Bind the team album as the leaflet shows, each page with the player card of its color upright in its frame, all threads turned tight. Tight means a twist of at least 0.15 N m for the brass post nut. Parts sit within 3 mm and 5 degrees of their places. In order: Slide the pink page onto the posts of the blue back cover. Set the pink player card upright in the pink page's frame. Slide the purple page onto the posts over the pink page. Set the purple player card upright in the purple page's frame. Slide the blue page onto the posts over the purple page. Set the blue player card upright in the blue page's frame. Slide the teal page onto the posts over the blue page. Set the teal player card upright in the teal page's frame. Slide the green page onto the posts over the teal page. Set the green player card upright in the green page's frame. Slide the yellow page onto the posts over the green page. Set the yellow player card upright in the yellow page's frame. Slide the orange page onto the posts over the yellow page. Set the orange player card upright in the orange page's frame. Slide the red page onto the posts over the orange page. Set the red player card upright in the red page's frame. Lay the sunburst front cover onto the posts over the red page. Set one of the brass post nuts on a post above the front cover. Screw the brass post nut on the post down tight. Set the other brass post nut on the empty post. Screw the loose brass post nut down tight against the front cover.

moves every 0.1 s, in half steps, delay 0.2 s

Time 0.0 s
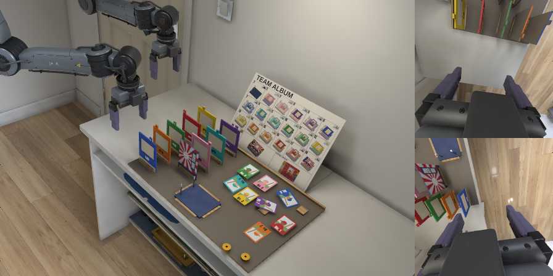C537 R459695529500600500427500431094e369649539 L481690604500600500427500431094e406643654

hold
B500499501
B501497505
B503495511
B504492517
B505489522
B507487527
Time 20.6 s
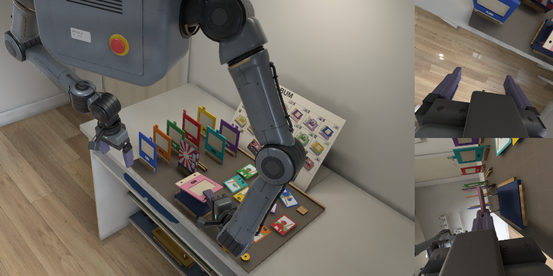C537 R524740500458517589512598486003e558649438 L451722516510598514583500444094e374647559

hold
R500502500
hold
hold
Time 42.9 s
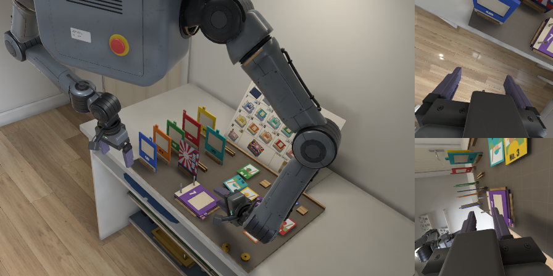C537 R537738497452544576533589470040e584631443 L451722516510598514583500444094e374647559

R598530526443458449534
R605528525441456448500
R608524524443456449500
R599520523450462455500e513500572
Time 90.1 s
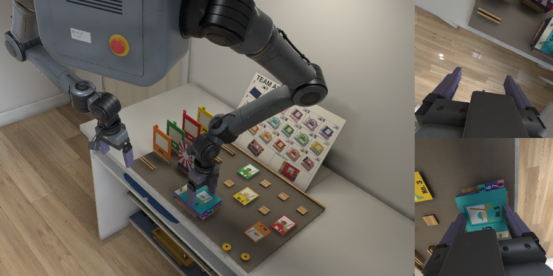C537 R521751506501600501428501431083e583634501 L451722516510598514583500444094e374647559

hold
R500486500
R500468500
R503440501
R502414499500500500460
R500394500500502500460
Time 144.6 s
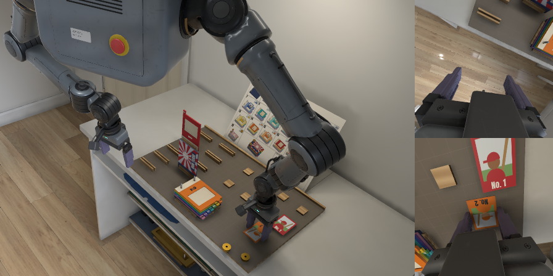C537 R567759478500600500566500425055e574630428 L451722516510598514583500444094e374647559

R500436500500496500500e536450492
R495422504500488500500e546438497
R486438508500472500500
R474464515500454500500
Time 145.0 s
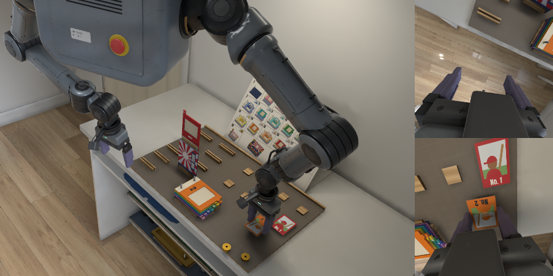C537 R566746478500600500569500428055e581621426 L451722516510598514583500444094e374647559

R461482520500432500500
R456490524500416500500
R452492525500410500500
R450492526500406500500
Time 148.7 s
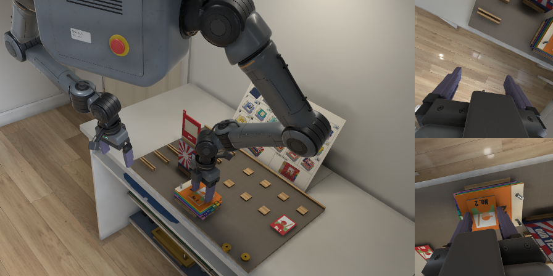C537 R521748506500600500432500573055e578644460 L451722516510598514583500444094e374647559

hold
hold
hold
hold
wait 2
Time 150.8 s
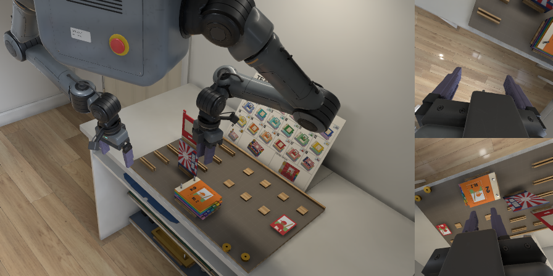C537 R520713516498600501449498586030e587635485 L451722516510598514583500444094e374647559

R489512618500572506500e491464598
R490512618500572506500e480480579
R489512618500572506500e469502557
R488512617500572506500e461514548
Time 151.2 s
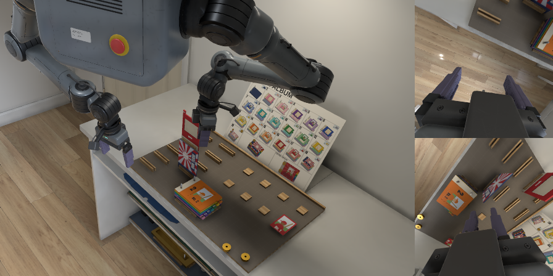C537 R518715541494600503500497600030e584629506 L451722516510598514583500444094e374647559

R489512614500568506500e457514545
R489512610500566506500
R490518594504556509500
R488526573508540510500
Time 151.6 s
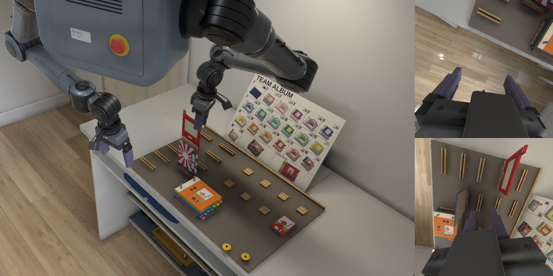C537 R515718567492599506551499586030e574632517 L451722516510598514583500444094e374647559

R487538548511524513500e485526484
R484548530516510518500
R488546513517502515500
R492532507514498509500
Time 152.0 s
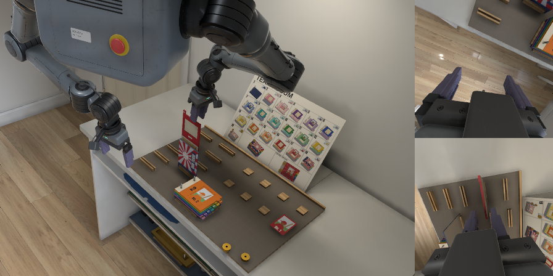C537 R512725582485598515573501569030e570637516 L451722516510598514583500444094e374647559

R495516504509498505500
R498506501
hold
hold
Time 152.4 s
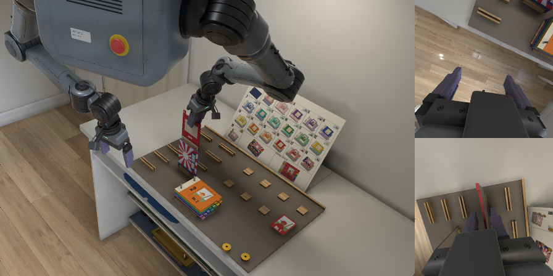C537 R511730584478595522573500569030e570639512 L451722516510598514583500444094e374647559

R502500499500500500470
hold
R500500500
hold
hold
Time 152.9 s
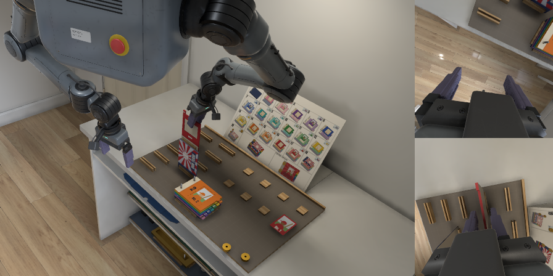C537 R511731584478595522573500569030e570639512 L451722516510598514583500444094e374647559

hold
hold
hold
hold
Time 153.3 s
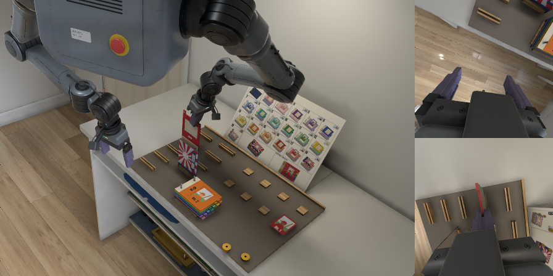C537 R511731584479595523573500569003e570639512 L451722516510598514583500444094e374647559

hold
R499482498
R499460498
R500426500
R498398501
R501382502
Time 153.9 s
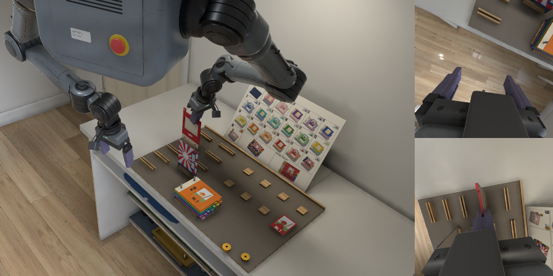C537 R511724583479595522573500569003e573637512 L451722516510598514583500444094e374647559

R502378499e524458523
R504386494499502503500e530450521
R507402484499508509500e536456503
R511440461500518522500
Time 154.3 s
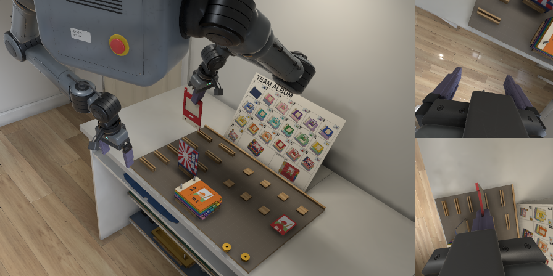C537 R511699583478595523573500568003e579628516 L451722516510598514583500444094e374647559

R516478438501526534500
R523506411499536548500
R526518397501546558500
R527524388503550561500
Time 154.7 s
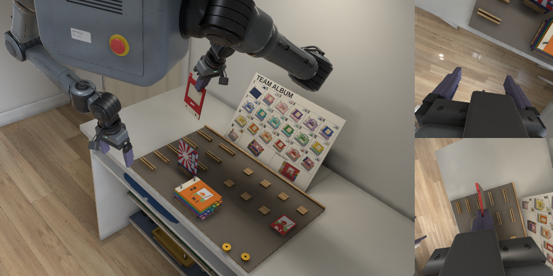C537 R514688573464589528581515556003e591627495 L451722516510598514583500444094e374647559

R526528386503550561500
R524528385502550559500
R522530386504550559500
R519532385504550559500
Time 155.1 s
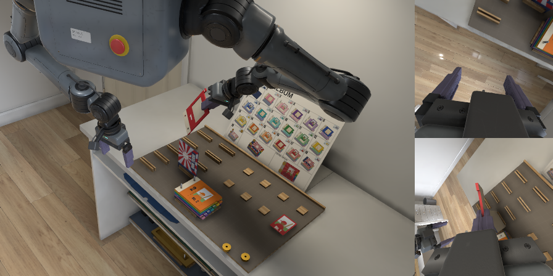C537 R519694548442567546581553525003e598615455 L451722516510598514583500444094e374647559

R516534382502552559500
R511532382502552559500e471516447
R508532385504550559500
R504534395503544552500
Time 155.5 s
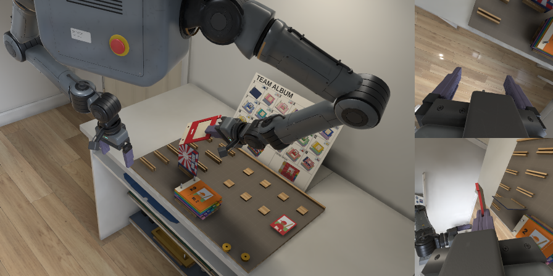C537 R523700523440539570553585499003e594611440 L451722516510598514583500444094e374647559

R499536410501538545500
R498548436500528532500
R498566462501516519500
R499580486501508508500
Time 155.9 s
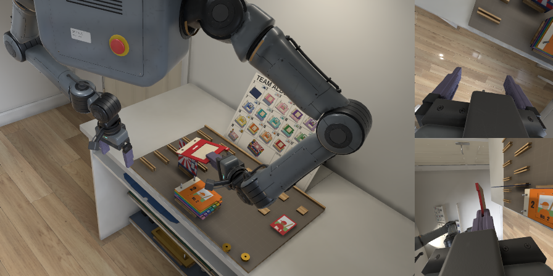C537 R524707502454518587517598489003e581623428 L451722516510598514583500444094e374647559

R499586498
R500586500
R500580500
R498560501
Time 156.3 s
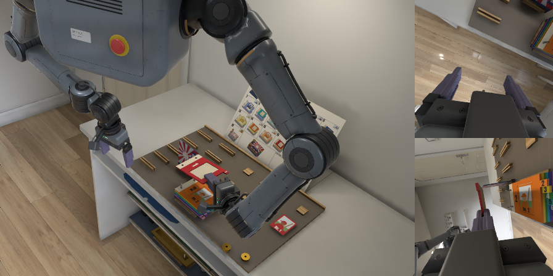C537 R524725499458514589511599489003e566637428 L451722516510598514583500444094e374647559

R498538501
R502518499
hold
hold
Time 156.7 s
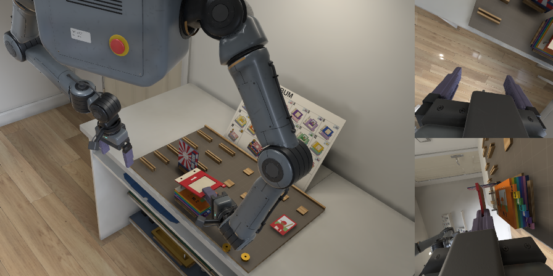C537 R523736498458515589511599489003e559644430 L451722516510598514583500444094e374647559

hold
R498508501
R498514501498500501500
R499516503
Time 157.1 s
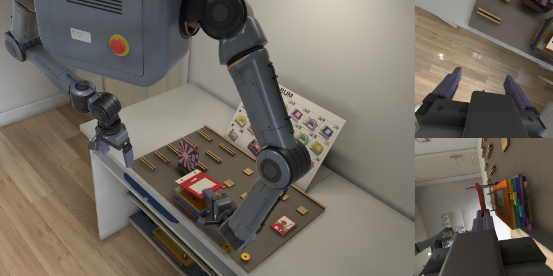C537 R524737498458515589511599489003e558645430 L451722516510598514583500444094e374647559

R501516502
R500514500
R500510500
R500506500
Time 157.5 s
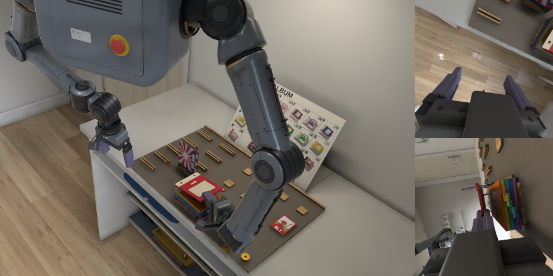C537 R524740499457515589511599488003e556647432 L451722516510598514583500444094e374647559

hold
hold
R499510498
R499518498500500500511
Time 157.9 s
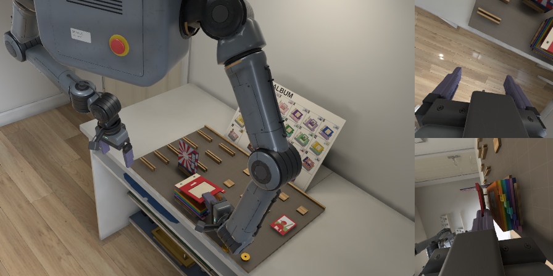C537 R524741499458516589511599488003e555647432 L451722516510598514583500444094e374647559

hold
R500504500
hold
hold
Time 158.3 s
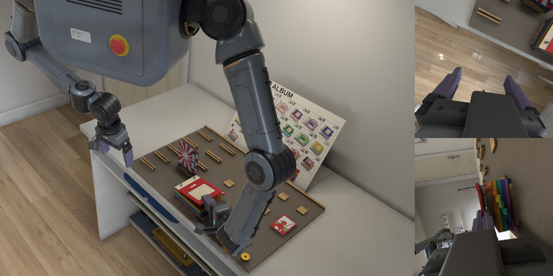C537 R524744498458515589510599488004e553649433 L451722516510598514583500444094e374647559

hold
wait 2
R505500490
R510500477
R517496466
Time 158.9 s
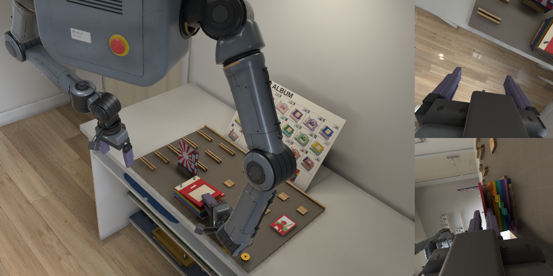C537 R524744498458515589510599488014e553649433 L451722516510598514583500444094e374647559

R518486463
R516460476499500498500e539464478
R514438492496498495500
R530454499486498491500
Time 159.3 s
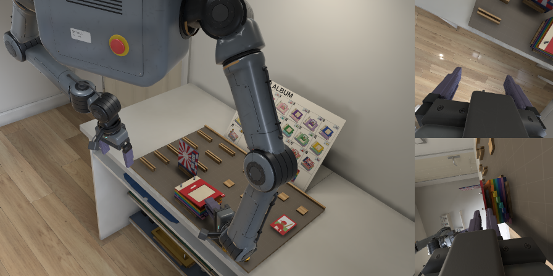C537 R527741491458516589511599487014e556645429 L451722516510598514583500444094e374647559

R549486498472496483540
R575514499457492472540
R602530496442488463540
R620536494434486457540
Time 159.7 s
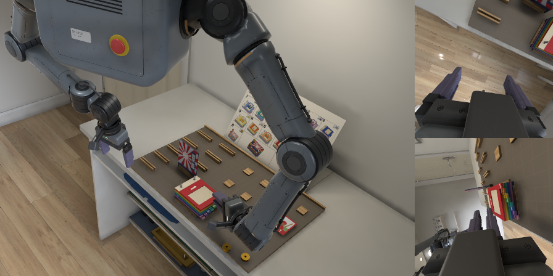C537 R535734491458535584521594472014e577629430 L451722516510598514583500444094e374647559

R625536490430486454538
R628534486428486453500
R628530486429486455500
R618524488436488458500
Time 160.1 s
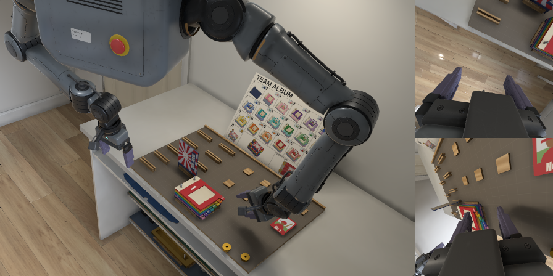C537 R561742489471581550552558437070e595610440 L451722516510598514583500444094e374647559

R599520489445490464500
R570514492460494475500
R542508498477496485500
R519504499489498494500
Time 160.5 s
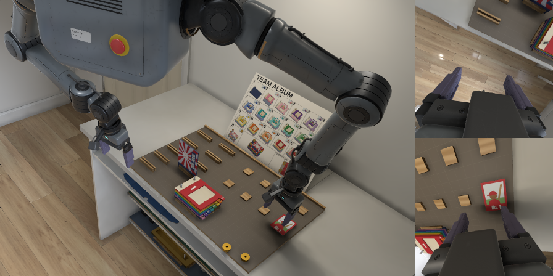C537 R585746486495600507568508427072e597611447 L451722516510598514583500444094e374647559

hold
R500502500
hold
hold
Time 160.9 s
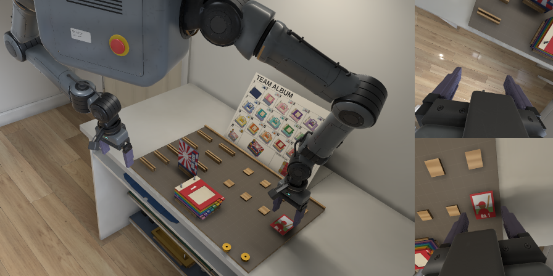C537 R589747486500600500569500428072e597612448 L451722516510598514583500444094e374647559

hold
R500506500
R500512500
R498522501
R498530501500502500500
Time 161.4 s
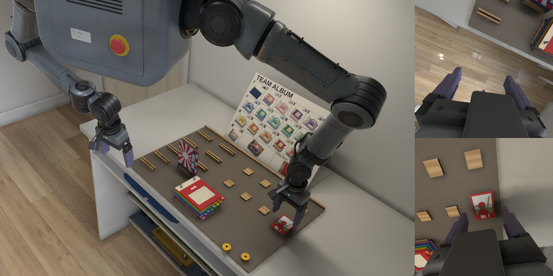C537 R589748486500600500569500428072e597613448 L451722516510598514583500444094e374647559

R498532501
R500530500501500497500
R501524502e493516509
R498514501500500500500
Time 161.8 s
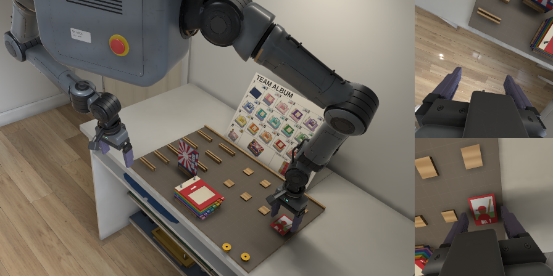C537 R589755486500600500569500427072e594619449 L451722516510598514583500444094e374647559

hold
R500502500
R500500500500500500460
R500500500500500500460
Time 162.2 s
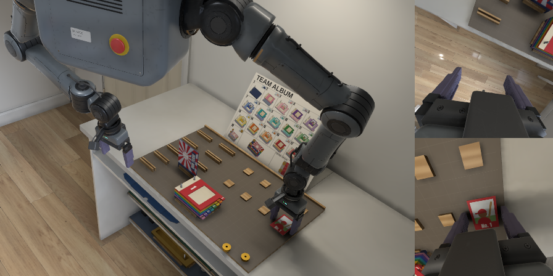C537 R589757486500600500569500427072e594621450 L451722516510598514583500444094e374647559

R500500500500500500460
R500500500
R500500500500500500460
R500500500500500500490
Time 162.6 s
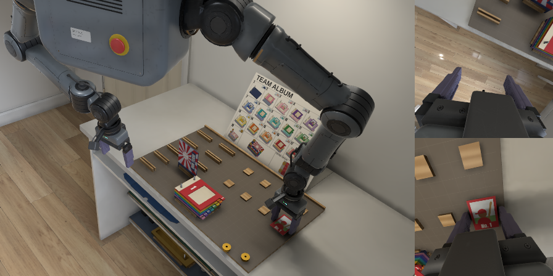C537 R589757486500600500569500427055e594621450 L451722516510598514583500444094e374647559

R500500500500500500490
R500500500500500500490
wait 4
R500480500
R500458500
R496436501
R484424504
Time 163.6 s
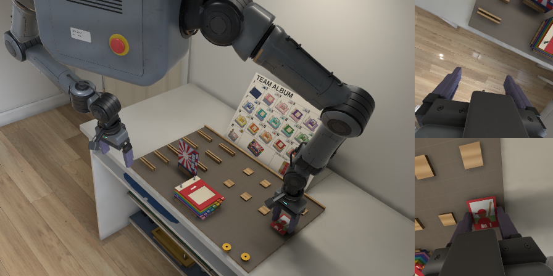C537 R589754486500600500569500427055e595617449 L451722516510598514583500444094e374647559

R460438514
R433464522
R403482532
R385486537
